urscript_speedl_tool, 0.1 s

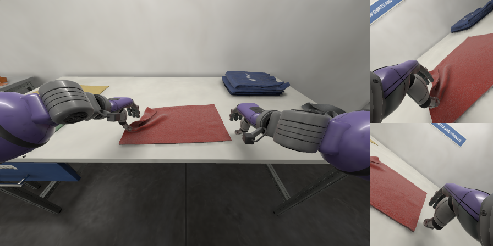R 187 297 345, -3 91 41, -9 -41 91, 38, tips 15 21 125, 21 73 125, 4 73 126, -12 74 122. L -197 294 363, 4 97 24, -17 24 -96, 46, tips 15 -17 124, 21 -77 126, 4 -77 126, -12 -78 122. Base. Head 0 40. Camera 1167, 0 64 77, 100 0 0

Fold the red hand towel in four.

speedl(in_tool([-0.014, 0.036, -0.060, 0.42, 0.07, -0.15]), a=5) # right
rq_move(135) # right
set_thumb([0.000, -0.053, 0.000]) # right
set_index([0.000, 0.053, 0.000]) # right
set_middle([0.000, 0.052, 0.000]) # right
set_ring([0.000, 0.052, 0.000]) # right
speedl(in_tool([-0.028, -0.007, -0.050, -0.30, 0.02, 0.00]), a=5) # left
rq_move(117) # left
set_thumb([0.000, 0.037, 0.000]) # left
set_index([0.000, -0.042, 0.000]) # left
set_middle([0.000, -0.048, 0.000]) # left
set_ring([0.000, -0.044, 0.000]) # left
set_base([0.000, 0.000, 0.00])
set_head([0.00, 0.00])
